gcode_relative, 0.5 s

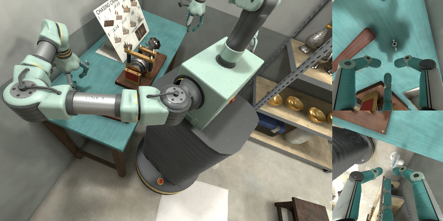R 382 -341 1031, 0 0 -100, 21 -98 0, 27, tips 0 -22 147, 18 11 147, -18 10 147. L 514 316 899, 2 -4 -100, 93 38 0, 33, tips 0 25 133, 21 -12 133, -22 -12 133. Base. Camera -83 478 1522, 27 -50 -83, -71 -68 18

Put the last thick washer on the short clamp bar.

T1 G91 G1 X0.0 Y0.3 Z0.1 A0.0 B0.0 C0.0 S26.5
T2 G91 G1 X38.1 Y87.1 Z-29.0 A-0.3 B-0.6 C41.6 S33.2
